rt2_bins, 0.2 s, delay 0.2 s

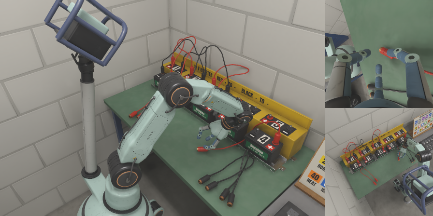R 384 -28 77, -34 49 -81, 45 -67 -59, 44, tips 0 -30 147, 26 15 147, -25 15 147. Base. Camera -265 -626 949, 45 65 -61, 80 -60 -5

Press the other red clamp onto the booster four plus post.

0 134 125 128 128 128 147 176 128 128 128 128 128 128 128 128 128 128 128 128
